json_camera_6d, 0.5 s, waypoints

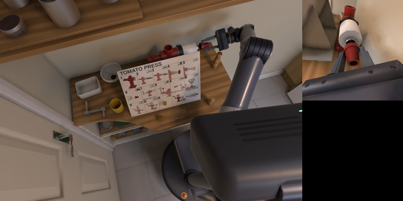R 304 -317 1007, -93 22 30, -25 -96 -8, 39. Base. Camera 974, -7 -40 -91
{"arm": {"position": [0.304, -0.317, 1.007], "rotation": [-0.268, 0.153, -0.951, -0.254, -0.963, -0.083], "gripper": 0.039}, "base": [0.000, 0.000, 0.000]}

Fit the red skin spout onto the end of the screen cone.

{"arm": {"position": [0.279, -0.309, 1.006], "rotation": [-0.288, 0.049, -0.956, -0.267, -0.963, 0.031], "gripper": 0.030}, "base": [0.000, 0.000, 0.000]}
